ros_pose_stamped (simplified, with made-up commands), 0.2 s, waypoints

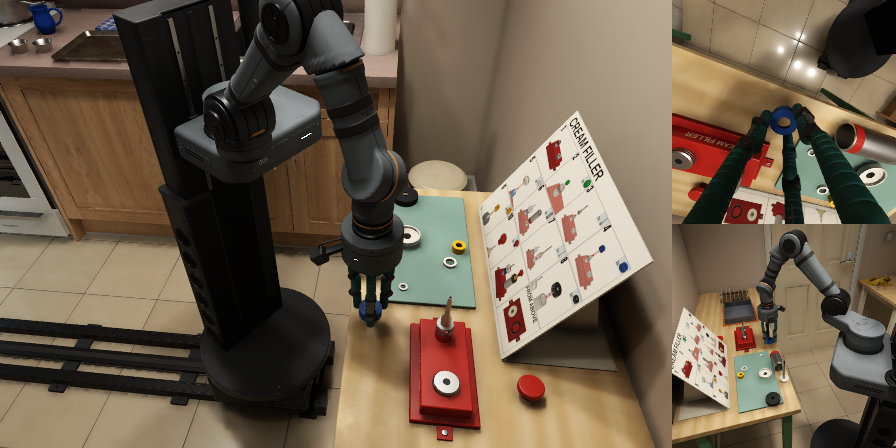R 515 -105 904, 1 0 -100, -99 -14 -1, 39. Base. Camera 863 -567 1615, -51 55 -66, 75 66 -2
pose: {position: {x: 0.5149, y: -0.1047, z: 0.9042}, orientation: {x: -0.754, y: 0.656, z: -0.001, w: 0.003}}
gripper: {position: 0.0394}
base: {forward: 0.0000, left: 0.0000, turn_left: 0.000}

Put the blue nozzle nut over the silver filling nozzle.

pose: {position: {x: 0.5149, y: -0.1047, z: 0.9114}, orientation: {x: -0.754, y: 0.656, z: -0.001, w: 0.003}}
gripper: {position: 0.0348}
